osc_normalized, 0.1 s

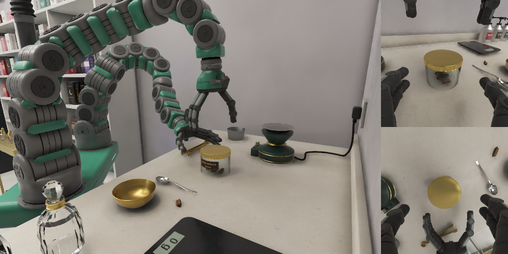R 549 -247 162, 4 -3 -100, -95 -32 -3, 118, tips 0 -68 145, 12 67 147, -12 67 147. L 519 -173 64, 36 -90 -25, -93 -37 0, 118, tips 0 68 145, 12 -67 147, -12 -67 147. Camera 411 -890 317, 10 96 -25, 99 -11 -3

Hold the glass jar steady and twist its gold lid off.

[0.002, 0.003, -0.019, -0.001, 0.021, -0.011, -0.87, 0.000, 0.000, 0.000, 0.000, 0.000, 0.000, 0.000, 0.000, 0.000, 0.000, -0.007, -0.012, 0.000, 0.000, 0.000, -0.87, 0.000, 0.000, 0.000, 0.000, 0.000, 0.000, 0.000, 0.000, 0.000]
